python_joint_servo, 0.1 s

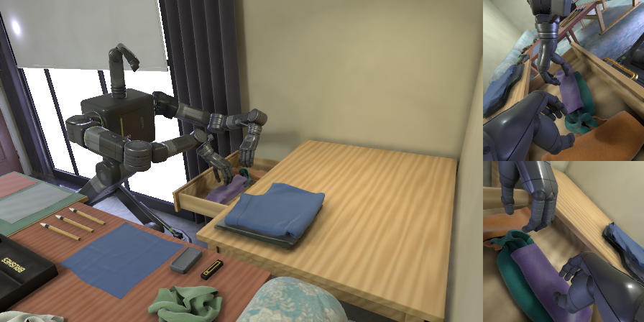R joints 89 4 -95 92 -139 78 -95, 511 110 748, 1 0 -100, 98 18 1, 30, tips 15 24 124, 21 69 125, 4 70 125, -13 70 122, -28 72 109. L joints 59 42 -32 78 89 -94 -67, 538 274 772, 0 0 -100, -4 100 0, 38, tips 15 -20 124, 21 -73 125, 4 -73 125, -13 -74 122, -27 -76 110. Torso joints 173. Base. Camera 1313 -963 1413, -50 77 -40, 85 52 -7
right.servo_j([1.554, 0.070, -1.666, 1.604, -2.425, 1.369, -1.664])
right.gripper.move(0.030)
right.move_thumb(0.015, 0.024, 0.124)
right.move_index(0.021, 0.069, 0.125)
right.move_middle(0.004, 0.070, 0.125)
right.move_ring(-0.013, 0.070, 0.122)
right.move_little(-0.028, 0.072, 0.109)
left.servo_j([1.030, 0.740, -0.558, 1.359, 1.562, -1.637, -1.167])
left.gripper.move(0.038)
left.move_thumb(0.015, -0.020, 0.124)
left.move_index(0.021, -0.073, 0.125)
left.move_middle(0.004, -0.073, 0.125)
left.move_ring(-0.013, -0.074, 0.122)
left.move_little(-0.027, -0.076, 0.110)
torso.move(0.173)
base.move(0.000, 0.000, 0.000)

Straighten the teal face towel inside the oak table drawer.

right.servo_j([1.550, 0.067, -1.669, 1.600, -2.429, 1.366, -1.663])
right.move_index(0.021, 0.069, 0.126)
right.move_ring(-0.013, 0.071, 0.122)
right.move_little(-0.028, 0.073, 0.109)
left.servo_j([1.023, 0.741, -0.557, 1.360, 1.560, -1.632, -1.169])
left.gripper.move(0.037)
left.move_thumb(0.015, -0.021, 0.124)
left.move_index(0.021, -0.073, 0.126)
